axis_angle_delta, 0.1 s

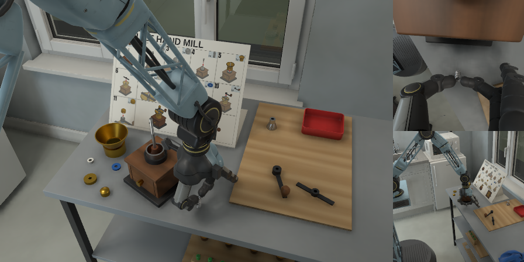R 648 -132 33, 0 0 -100, 94 -35 0, 8, tips 0 -18 158, 30 100 175, 0 14 160, -30 108 170. Base. Camera 107 -351 769, 70 28 -66, 35 -94 -3

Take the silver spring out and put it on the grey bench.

position: 0.0 0.0 0.0; gripper: 1.6; thumb: 0.0 -0.5 0.0; index: 0.0 0.2 -0.1; middle: 0.0 0.5 0.0; ring: 0.0 0.1 -0.1
